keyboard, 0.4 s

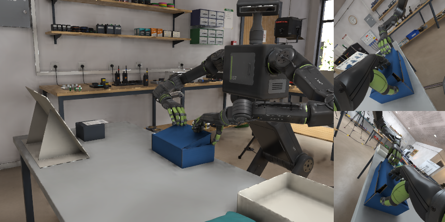R 60 317 1250, 17 91 -39, 39 -42 -82, 72, tips 15 4 124, 21 94 125, 4 89 125, -12 89 121, -27 88 110. L 163 314 1079, -24 91 34, 55 42 -72, 70, tips 15 -4 125, 21 -91 125, 4 -89 126, -13 -89 122, -27 -90 109. Base. Camera 1202, 0 20 98, 100 -1 0

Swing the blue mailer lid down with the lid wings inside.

R> d2 f3 x2 index -1 -2 0 L> d1 f2 x1 index -1 1 0 little -1 -2 -1
